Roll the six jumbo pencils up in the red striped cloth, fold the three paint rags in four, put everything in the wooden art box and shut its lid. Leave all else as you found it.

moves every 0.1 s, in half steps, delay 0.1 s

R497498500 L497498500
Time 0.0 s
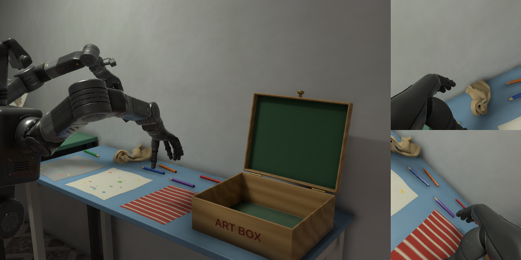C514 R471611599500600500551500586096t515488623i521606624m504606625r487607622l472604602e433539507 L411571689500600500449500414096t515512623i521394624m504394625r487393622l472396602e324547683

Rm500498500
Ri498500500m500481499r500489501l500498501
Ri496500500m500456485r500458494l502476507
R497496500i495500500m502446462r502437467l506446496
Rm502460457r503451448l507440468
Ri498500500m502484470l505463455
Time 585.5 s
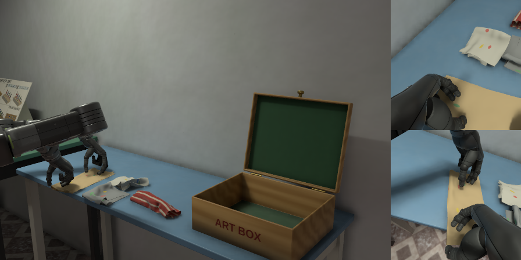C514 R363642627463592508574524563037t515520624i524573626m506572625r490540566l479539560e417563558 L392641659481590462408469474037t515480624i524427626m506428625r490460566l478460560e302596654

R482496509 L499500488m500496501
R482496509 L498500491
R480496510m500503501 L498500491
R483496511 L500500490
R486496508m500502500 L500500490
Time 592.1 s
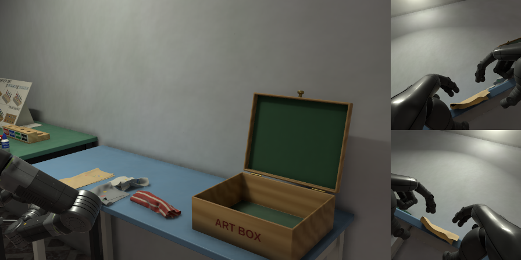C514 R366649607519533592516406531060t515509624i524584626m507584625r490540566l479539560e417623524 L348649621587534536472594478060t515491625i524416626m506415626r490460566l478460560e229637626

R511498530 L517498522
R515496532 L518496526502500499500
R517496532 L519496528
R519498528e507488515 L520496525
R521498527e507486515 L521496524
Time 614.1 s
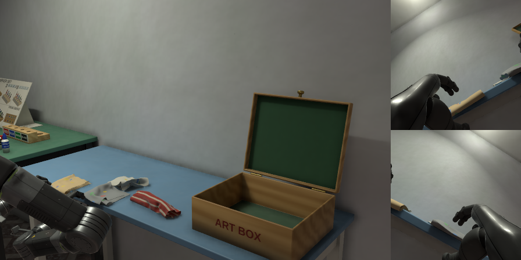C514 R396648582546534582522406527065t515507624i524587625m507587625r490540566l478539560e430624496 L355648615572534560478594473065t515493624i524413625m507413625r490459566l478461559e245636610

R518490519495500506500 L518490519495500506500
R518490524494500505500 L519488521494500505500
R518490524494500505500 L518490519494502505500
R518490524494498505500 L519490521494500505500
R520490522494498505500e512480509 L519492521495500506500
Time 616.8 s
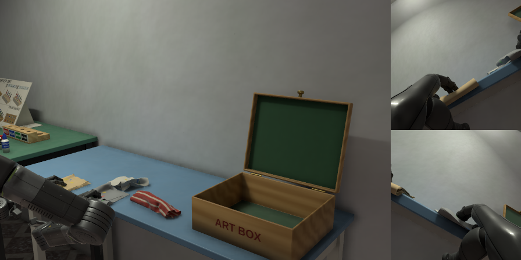C514 R405654593541546578530412536067t515507624i523589625m506590625r490540566l478539560e431620499 L364654626569546556470588463067t515493624i523412626m507411625r490459566l478461559e250636614

R489500486 L493500491m499506500
R490500487i500497500m500494500 L494502492i500503500
R493500491i500496500m500494500 L495502494
Rt500502500i500497500m500499500 L496500495t500498500i500504500m500501500
R498498497502502499500 L498498497503500500500t501494500i500501500m500503499
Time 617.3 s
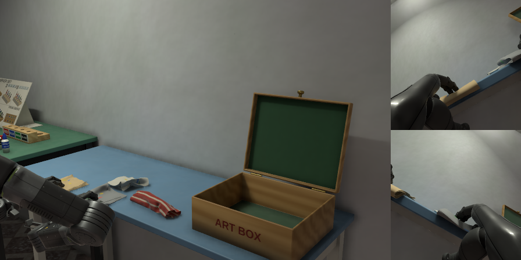C514 R403654591541546578530412536066t515507624i524588626m506589626r490540566l478539560e432621499 L363653624569546556470588463066t515493624i523413626m506411626r490459566l478461559e249636613

R499496498t500505500i500497500m500500499 L499496498t500498500m500502500
R500494500503500498500 L500496500502500499500t500497500i500504500m500505500
Rt500504500i500492500 L501494502500500497500t500496500
R503494500503500498500t500504500i500496499 L501492502503500498500i500504500m500505500
R500492500t500504500i500492500 L500492500503500498500t500496500i500504500m500509500
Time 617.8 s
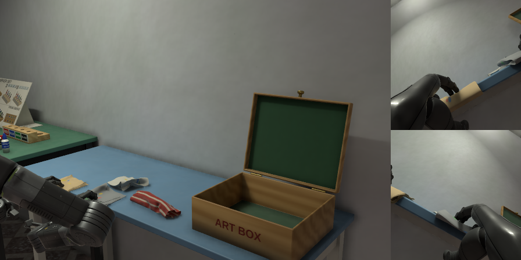C514 R403653591542544579529411535059t515512624i524584626m506589625r490540566l478539560e431621499 L363653624569545556471589465058t515488624i524415626m506414626r490459566l478461559e249636613

R500492500503500498500i500495500 L500492500503500498500t500496500i500504500m500505500
R500492500t500503500i500495500 L500492500503500498500i500505500m500505500
R500492500503500498500t500503500i500495500 L500492500503500498500t500497500i500505500m500506500
R500492500t500503500i500495500 L500492500t500497500i500505500
R500492500502500496500t500503500i500495500 L500492500503500498500t500497500i500506500m500506500
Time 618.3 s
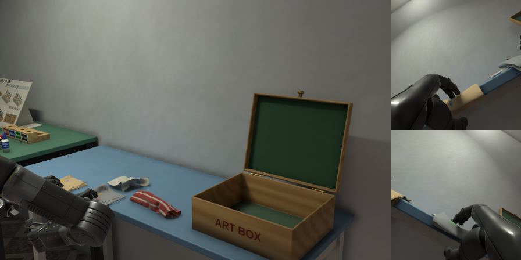C514 R404651591543542580527410533051t515517624i524577626m506589625r490540566l478539560e431621499 L363651625570542558473590467045t515483624i523423626m506422626r490459566l478461559e249636614

R500492500503500498500t500503500i500494500 L500492500503500498500t500496500i500506500m500506499
R500492500503500498500t500503500i500494500 L500492500503500498500t500496500i500506500m500506499
R500494500503500498500t500508500i500494500 Lt500496500i500506500m500506500
R500492500t500499500i500498500m500499501 L500494500503500498500t500496500i500506500m500505500
R500492500503500498500t500505499i499496499m500495500r500500499l500500499 L500492500t500496500i500506500m500505500
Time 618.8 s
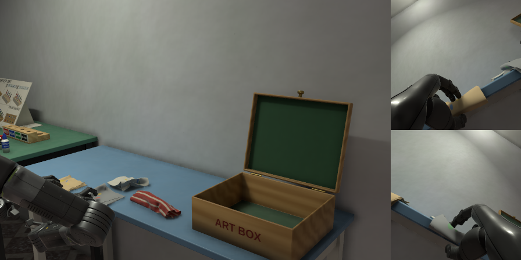C514 R404650591544539581525408531040t515524624i524569626m506589625r490540566l478539560e431621499 L363649625571539559474592469030t515477624i524432626m506431626r490459566l478461559e250636614

R499492498t500501500i500496500m500498500r499500500 L499492498503500498500t500496500i500505500m500506500
R499494498503500498500t500507500i500495500m500494500 L499492498t499496500i500506500m500506500
R499492498t500509500i500495500m500490500r500500501l501500500 L499494498503500498500t499495500m500506500
R500492500503500498500t500510500i500494500m500488500 L500492500t500495500i500506499m500506499
R501492502503500498500t500503500i500494500m500488500 L500492500502500496500t500495500m500506499e505496506
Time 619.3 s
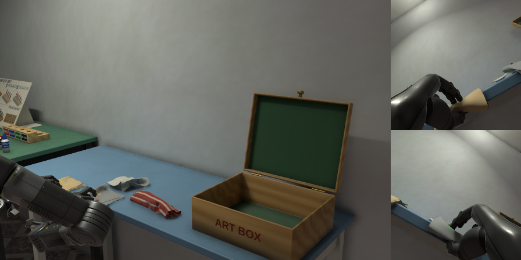C514 R404648591545537582524407529025t515531624i524562625m506579625r490540566l479539559e431621499 L363648625571537559476593471017t515471625i524439626m506438626r490459566l478461559e250636614

R501492502503500498500t500503500i500494500m500495500 L501492502502500496500t500495500i500506500m500506500
R501492502503500498500t500503500i500494500m500495500 L501492502503500498500t500495500i500505500m500505500
R500492500i500494500m500495500 Lt500494500i500506500m500506500
Rt500504500i500493499 Lt500493499i500507499m500507499
Rt500504500i500493499m500495500 L500498500t500493499i500507499m500507499
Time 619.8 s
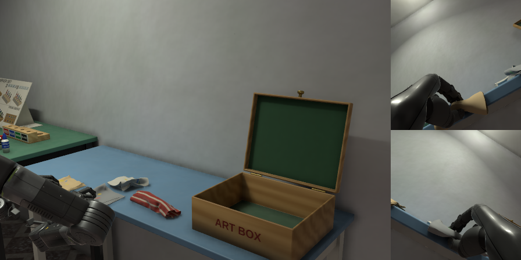C514 R404646592545534582522406527009t515536625i524553626m506567625r490540566l479539559e431620499 L364646625572535560478594473004t515466625i524447626m506445627r490459566l478461559e250636615

Rt500505500i500493498m500495500 Lt500497499m500508498
Rt500506499i499494498m500495500 Lt500490497i498505498m500506497
Rt500507499i498497499m500495500 Lt501481494i497508497m499509495r500500497l501500498
Rm500495500 Lt502472490i496511495m498512493
Rt500503499m500495500 Lt503472489i496512495m498513493l501499497
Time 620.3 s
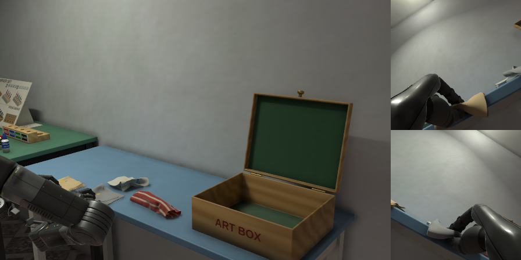C514 R404646592545534582522406527003t515538625i525553626m506560625r490540566l479539559e431620499 L364646625572534560478594473003t515466626i524450625m507448626r491459564l479461558e250636615

Rm500495500 Lr499500497
Rm500494500 Ll500500498
Rm500494499 Lr500500497l500500498
Rm500493499 Lr500500497l500500498
Rm500493499 Ll500499498
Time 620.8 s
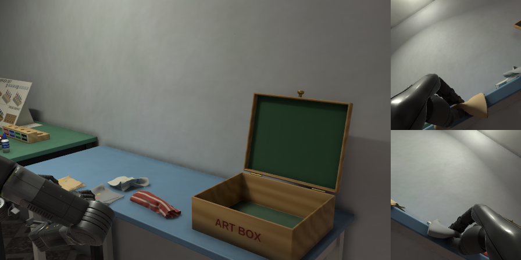C514 R404646592545534582522406527002t515537625i525553626m506554627r490540566l479539559e432620499 L364646625572534560478594473002t515466625i524451625m503449626r490460560l479460554e250636615

Rt501508498i499495498m500496498 Lr500499497l500499498
Rt502517495i497491497m499493496r500500498l500500498 Ll500499498
Rt503525490i496487495m499489493r500500497 Lr500499498l500499498
Rt503526489i496486494m499487493r500500497l501500497 Lr500499499
Rr500500497
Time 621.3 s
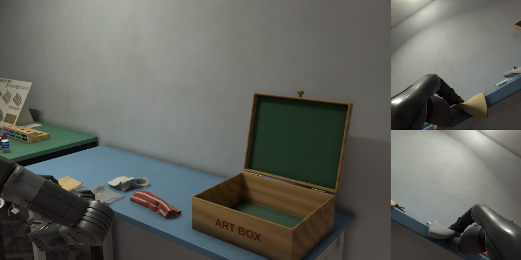C514 R404646592545534582522406526000t515538625i524552626m507554626r490540564l479539558e432620499 L364646625572534560478594473001t515466625i524451625m503449626r490458557l478458552e250636615

Rr500500497l501500497 Lr500499499
Rt502525490r500500497
Ri494487495r500500497l500500498
Rr500500497l500500498
hold
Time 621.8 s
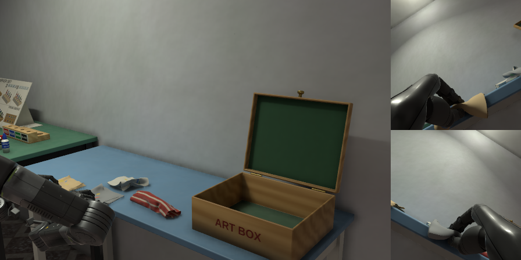C514 R404646592545534583522406526000t515538625i525551626m507554626r491540559l479539553e432620499 L364646625572534560478594473001t515466625i524451625m503449626r490458556l478458551e250636615

Rr499501498l500501498
hold
Rl500501499
R500500500r500502499l500501499 L500502500
R499494498497500502500 L499494498497500502500
R499484498494500505500l500501499e508486501 L499486498494500505500
R500474500491500507500r500501499l500501500 L500478500490498510500
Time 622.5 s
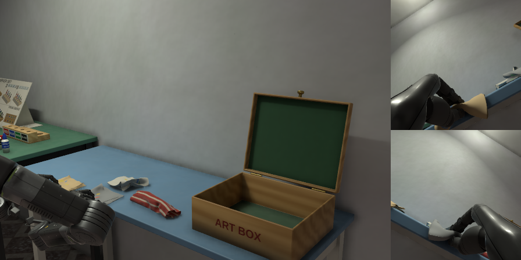C514 R404645592545535582523407527000t515538625i524551626m507554626r490542556l478541551e432620499 L364645625572535560477593472001t515466625i524451625m503449626r490458556l478458551e250635615

R501468502487500510500 L501472502487498513500
R501468502484500512500 L501468502484500515500
R501470502483500514500 L501470502483500514500
R502470503481500515500 L502470503483500514500
R502472503481500515500 L504472502483500514500
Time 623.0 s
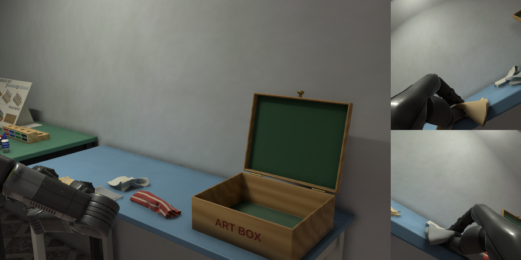C514 R404639592541550577532414539000t515538625i524551626m507553626r490543556l478542551e435615498 L364639625567550555468586460001t515466625i524451625m503450626r490458556l478458551e249633617

R502472503483500514500e514468502 L504470502484500515500
R502472503484500515500 L504472502482500516500
R504470505484500515500 L504472505481500515500
R506472505481500515500 L505472506483500514500
R508472507481500515500 L508472507483500514500e528480529
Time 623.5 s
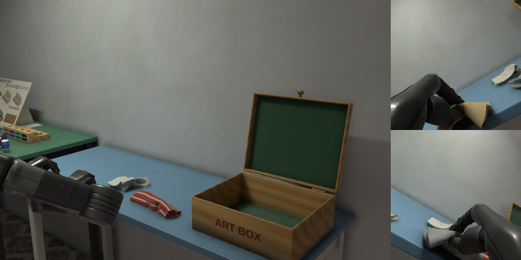C514 R405633593533567566543427553000t515538625i524551626m507553626r490543556l478542551e439606498 L365633626559567544457573447001t515466625i524451625m503450625r490458556l478458551e253629623

R508472507484500515500 L508472507484500515500
R506472505484500515500 L508474507482500516500
R508472507481500515500 L508472507481500515500
R508472507481500515500 L506472505481500515500
R508472507483500514500e509458508 L508472507483500514500
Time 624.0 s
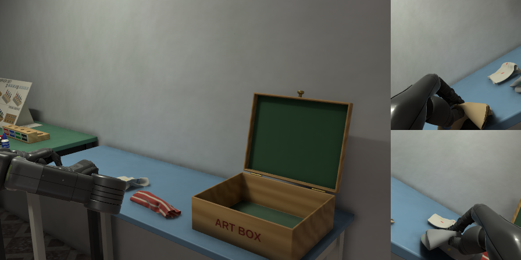C514 R407627595523580555552442563000t515538625i524551626m507553626r490543556l478542551e442598499 L367627628550580533448558437001t515466625i524451625m503450625r490458556l478458551e261624629

R508472507483500514500e509458508 L508474507484500515500
R508472507483500514500e509460508 L508474507482500516500
R508474507482500516500e506464508 L508474507482500516500
R508472507482500516500 L508472507483500514500
R508470507483500514500 L508470507484500512500
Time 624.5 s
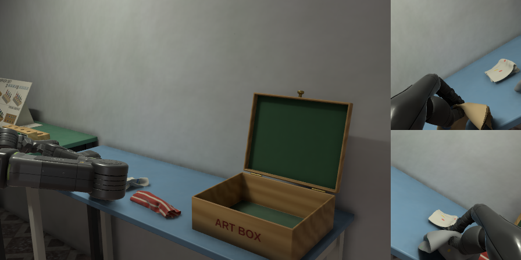C514 R409622596513589543558458570000t515538625i524551626m507553626r490543556l478542551e443590501 L369622629539589521442542430001t515466625i524451625m503450625r490458556l478458551e268619634

R508468507484500512500 L508466507484500512500
R508462507487500510500 L508462507487500510500
R509460505492500509500 L508460507490500510500
R508460504491500507500 L508460507492500509500
R511460504491500507500 L509458505491500507500
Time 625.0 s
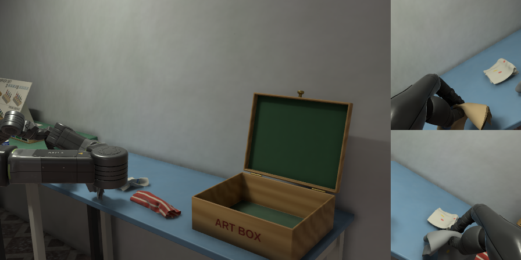C514 R411613598504595532561473574000t514538625i524551626m507553626r490543556l478542551e444581502 L371613631530595510439527426000t515466625i524451625m504450625r490458556l478458551e278612638

R509458505491500507500 L508460507491500507500e530468512
R509458505491500507500 L508460507491500507500
R509458505492500506500e499468506 L508458507492500506500
R509460505492500506500 L508460507491500507500
R509460505491500507500 L508458507491500507500
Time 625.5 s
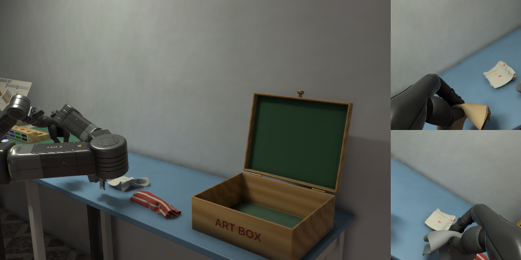C514 R414603599498597524562482576000t514538625i524551626m507553626r490543556l478542551e444574504 L373603633524597502437517424000t515466625i524451625m504450625r490458556l478458551e286604641

R509458505491500507500 L508458507491500507500
R511458504492500509500 L509460505493500508500e523454510
R511458504492500509500 L508460507493500508500e514442515
R509458505491500507500 L508458507491500507500e508436514
R508460507492500506500 L508460507491500507500e507442509
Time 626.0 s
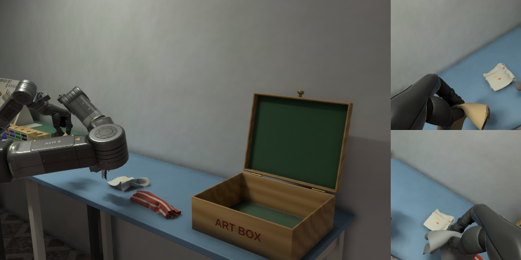C514 R416593600491598516563493577000t514537625i524551626m507553625r490543556l478542551e443568507 L375594634517598495436507423000t515466625i524451625m504450625r490458556l478458551e291593643

R508462507492500506500 L508462507492498506500e509448505
R508470504494500505500 L506468505494498505500i496510496e508460504
R506478501495500504500 L502476503495500504500e505470504
R503484500497500502500 L501484502497502502500e501478502
R500490500 L500490500e498488501
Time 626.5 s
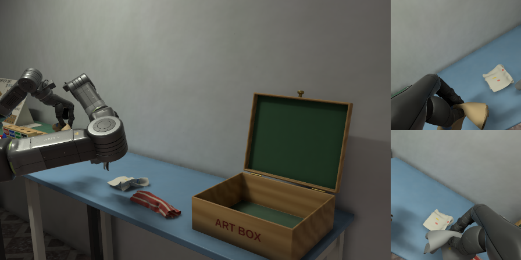C514 R418587601486598511563500577000t514537625i524551626m507553625r490543556l478542551e442565509 L377587635513599489436500423000t514466625i523451625m503450625r490458556l478458551e292583645

Li497511495
hold
R499498498 Lt503473490
hold
hold
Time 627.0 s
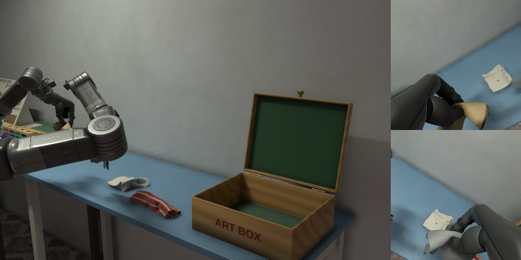C514 R418586601486598511563500577000t514537625i524551626m507553625r490543556l478542551e442564509 L377586635513599489436500423000t515465625i524450626m503450625r490458556l478458551e292582645

hold
R498496497 L496498498
hold
hold
hold
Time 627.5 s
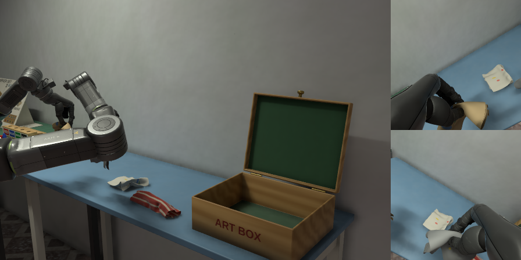C514 R418586601487598511563500577000t514537625i524551626m507553625r490543556l478542551e442564509 L376586635513599489436500423000t515465625i524450626m503450625r490458556l478458551e292582645

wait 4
B500499500
B500495500
B501488500
B502480500
B502473500
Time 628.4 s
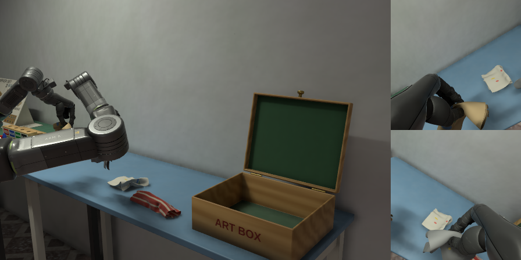C514 R421586599487599511563500577000t514537625i524551626m507553625r490543556l478542551e446564507 L379587633513598489436500423000t515465625i524450626m503450625r490458556l478458551e296582642

R504500495 B502467500
B503461500
B504456500
B504451501
B504445501
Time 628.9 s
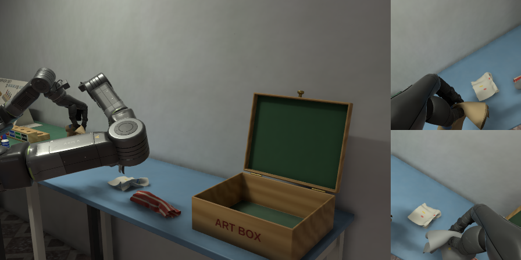C514 R436586588487599511563500577000t514537625i524551626m507553625r490543556l478542551e458564498 L395586623513599489436500423000t515465625i524450626m503450625r490458556l478458551e308582633

B504440501
B505436500
B505434500
B505431500
B505429501
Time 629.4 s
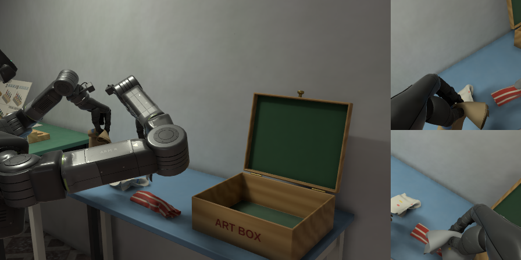C514 R465586568487599511563500578000t514537625i524551626m507553625r490543556l478542551e490564476 L424587602513599489436500423000t515465625i524450626m503450625r490458556l478458551e340582611

B506427501
B506427501
B506426500
B505427500
B505429500
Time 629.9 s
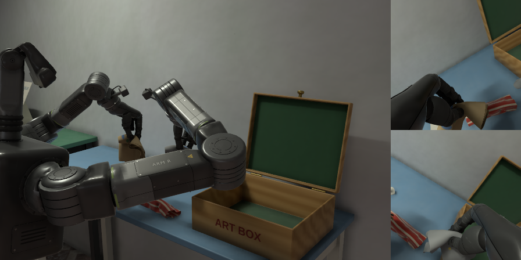C514 R494586548486598511563500578000t514537625i524551626m507553625r490543556l478542551e515564458 L452587582513599489437500423000t515465625i524450626m503450625r490458556l478458551e364582593

B505430501
B505433501
B505437500
B505440500
B504445501
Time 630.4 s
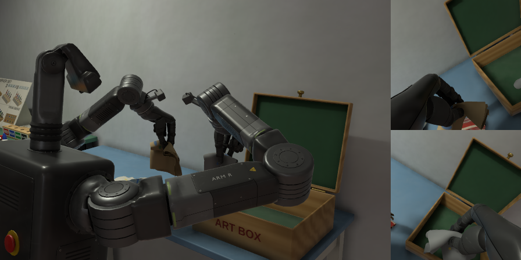C514 R525586526486598511563500578000t514537625i524551626m507553625r490543556l478542551e550564435 L483586560513599489437500423000t515465625i524450626m503450625r490458556l478458551e399582569

B504450501
B503455500
B503460500
L497498500 B502467500
B502474500
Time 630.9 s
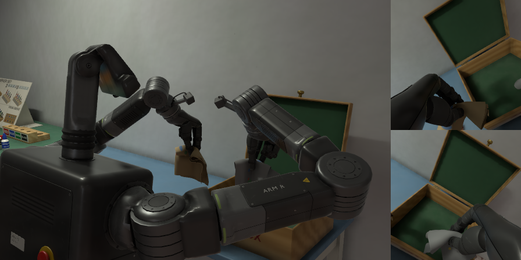C514 R542586514486598511563500578000t514537625i524551626m507553625r490543556l478542551e565564424 L500586548513599489437500422000t515465625i524450626m503450625r490458556l478458551e414582558

B502480500
B501486500
hold
hold
hold
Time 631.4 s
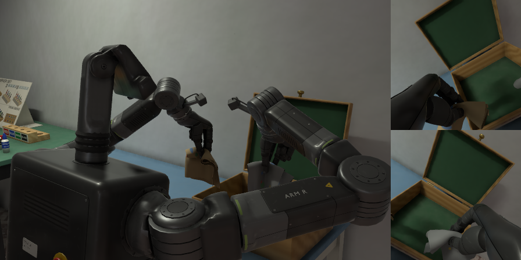C514 R548586510486598511563500578000t514537625i524551626m507553625r490543556l478542551e573564418 L507586544513599489437500422000t515465625i524450626m503450625r490458556l478458551e422582552

hold
hold
hold
hold
hold
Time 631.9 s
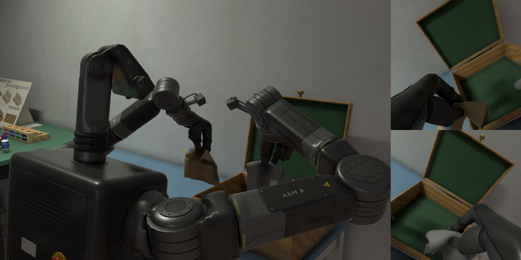C514 R548586510486598511563500578000t514537625i524551626m507553625r490543556l478542551e573564418 L506586544513599489437500422000t515465625i524450626m503450625r490458556l478458551e422582553

hold
hold
hold
hold
hold
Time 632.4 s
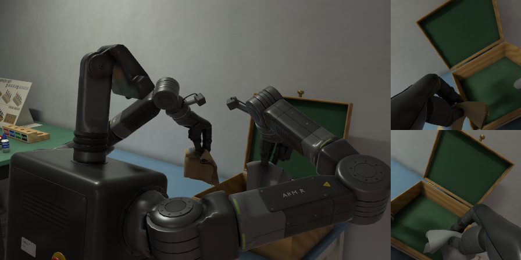C514 R548586510486598511563500578000t514537625i524551626m507553625r490543556l478542551e573564418 L506586544513599489437500422000t515465625i524450626m503450625r490458556l478458551e422582553

hold
hold
hold
hold
hold
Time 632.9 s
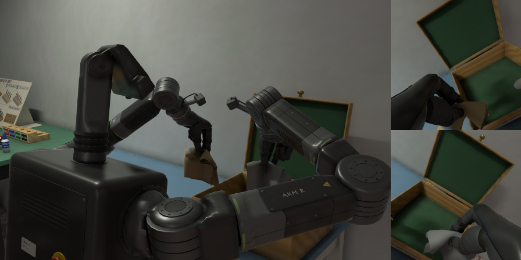C514 R548586510486598511563500578000t514537625i524551626m507553625r490543556l478542551e573564418 L506586544513599489437500422000t515465625i524450626m503450625r490458556l478458551e422582553

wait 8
R499498498
R500504500
R502510503497500500500
R506520505496500501500
R508524507494500502500
R509528508494500502500
R509528508496500501500
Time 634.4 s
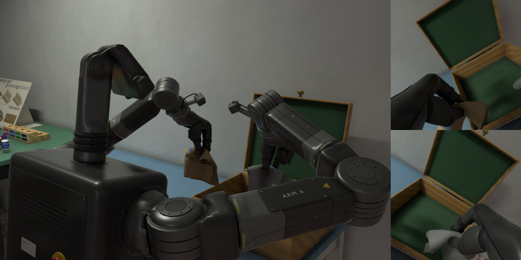C514 R549590511486599508563503578000t514537625i524551626m507553625r490543556l478542551e573566419 L506586544513599489437500422000t515465625i524450626m503450625r490458556l478458551e422582553

R508528507494500499500
R508528507494502499500
R509528508494502502500
R509530508494500502500
R508528507494500502500
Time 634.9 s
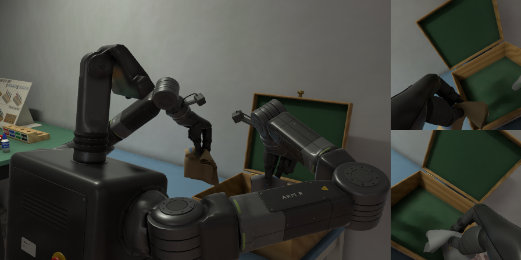C514 R552598513485599503563507577000t514537625i524551626m507553625r490543556l478542551e573569421 L506586544513599489437500422000t515465625i524450626m503450625r490458556l478458551e422582553

R505528506496500501500
R505528506496500501500
R504530505496500501500
R502532503494500502500
R501532502494500502500e499508506
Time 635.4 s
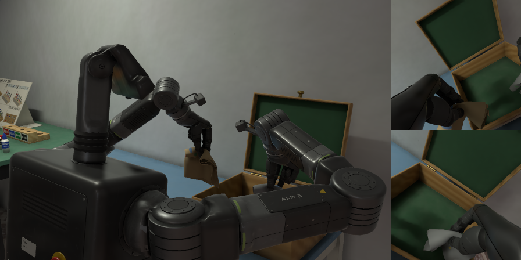C514 R554607515483599498563512577000t514537625i524551626m507553625r490543556l478542551e572573424 L506586544513599489437500422000t515465625i524450626m503450625r490458556l478458551e422582553

R502530503
R502528503497500502500
R504528505495500504500
R506526508494500502500
R510524513494500502500
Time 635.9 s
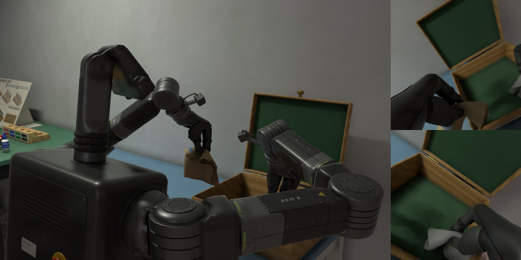C514 R555615516481598494563517576000t514537625i524551626m507553625r490543556l478542551e572576426 L506586544513599489437500422000t515465625i524450626m503450625r490458556l478458551e422582553

R511522514494500502500
R514520517494500505500
R515518519494500505500
R516518521494500502500
R515518519494500502500
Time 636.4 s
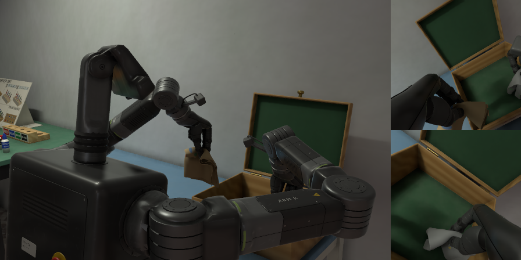C514 R558620520478597488562524575000t514537625i524551626m507553625r490543556l478542551e570578431 L506586544513599489437500422000t515465625i524450626m503450625r490458556l478458551e422582553

R515518519495500504500
R516518518495500504500
R518520519495500504500
R516520518495500504500
R514518517495500504500
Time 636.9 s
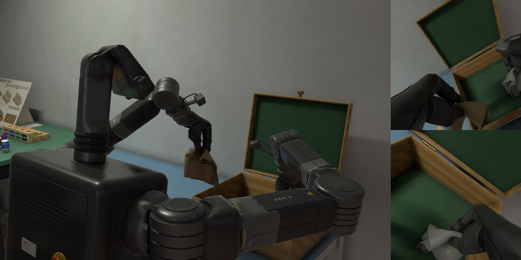C514 R562626526475595483561529574000t514537625i524551626m507553625r490543556l478542551e568580437 L506586544513599489437500422000t515465625i524450626m503450625r490458556l478458551e422582553

R511512514497500502500
R509508511498500501500
R506506508
R502502503500500500500
hold
